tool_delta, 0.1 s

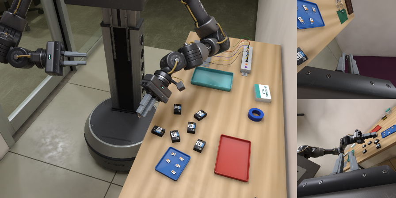R -231 543 777, 100 3 1, -1 63 -78, 17. L -27 664 638, -52 44 -74, -59 -81 -7, 10. Camera 803, -1 69 73, 100 1 0

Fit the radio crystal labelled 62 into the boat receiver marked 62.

R495521526511502515500 L482521476482493506497
